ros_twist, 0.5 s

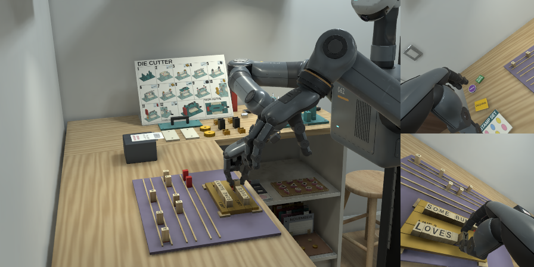R 449 -80 877, 5 1 -100, 94 -35 4, 3, tips 16 32 123, 25 60 125, 6 44 67, -13 41 59. L 504 337 1110, 0 0 -100, -100 0 0, 96, tips 17 13 122, 29 -106 123, 6 -107 125, -18 -107 121. Camera 875 1169 1449, -24 -92 -31, -96 26 -4

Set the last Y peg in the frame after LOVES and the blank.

right_twist: {linear: {x: 0.000, y: 0.005, z: -0.026}, angular: {x: 0.00, y: 0.00, z: 0.00}}
right_gripper: {position: 0.005}
right_thumb: {thumb_x: -0.003, thumb_y: -0.014, thumb_z: 0.003}
right_index: {index_x: 0.001, index_y: 0.013, index_z: 0.003}
right_middle: {middle_x: 0.000, middle_y: 0.000, middle_z: 0.000}
right_ring: {ring_x: 0.000, ring_y: 0.000, ring_z: 0.000}
left_twist: {linear: {x: 0.000, y: 0.000, z: 0.000}, angular: {x: 0.00, y: 0.00, z: 0.00}}
left_gripper: {position: 0.096}
left_thumb: {thumb_x: 0.000, thumb_y: 0.000, thumb_z: 0.000}
left_index: {index_x: 0.000, index_y: 0.000, index_z: 0.000}
left_middle: {middle_x: 0.000, middle_y: 0.000, middle_z: 0.000}
left_ring: {ring_x: 0.000, ring_y: 0.000, ring_z: 0.000}
